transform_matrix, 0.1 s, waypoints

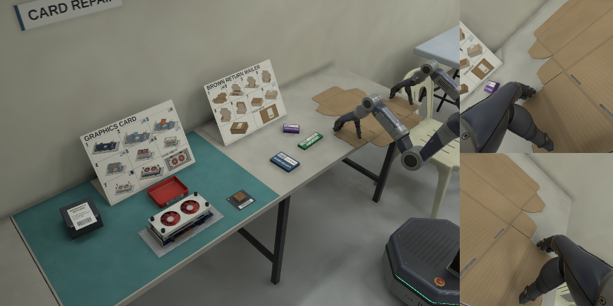R 562 -238 823, -13 0 -99, 99 0 -13, 96, tips 15 -12 123, 21 106 124, 4 106 126, -13 107 122, -28 104 102. L 561 221 822, -13 0 -99, -99 -1 13, 96, tips 15 12 123, 21 -106 124, 4 -105 125, -13 -107 122, -28 -104 102. Base. Camera -289 1687 1988, 60 -50 -63, -64 -77 0
right matrix: -0.005 0.991 -0.131 0.562 1.000 0.005 0.000 -0.238 0.001 -0.131 -0.991 0.823; gripper: 0.096; thumb: 0.015 -0.012 0.123; index: 0.021 0.106 0.124; middle: 0.004 0.106 0.126; ring: -0.013 0.107 0.122; little: -0.028 0.104 0.102
left matrix: 0.005 -0.992 -0.128 0.561 -1.000 -0.005 0.000 0.221 0.000 0.128 -0.992 0.822; gripper: 0.096; thumb: 0.015 0.012 0.123; index: 0.021 -0.106 0.124; middle: 0.004 -0.105 0.125; ring: -0.013 -0.107 0.122; little: -0.028 -0.104 0.102
base: 0.000 0.000 0.000

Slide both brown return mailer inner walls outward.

right matrix: -0.013 0.991 -0.136 0.546 1.000 0.013 -0.004 -0.239 -0.002 -0.136 -0.991 0.822; middle: 0.004 0.105 0.126
left matrix: 0.004 -0.990 -0.140 0.545 -1.000 -0.004 0.000 0.221 0.000 0.140 -0.990 0.820; middle: 0.005 -0.103 0.125
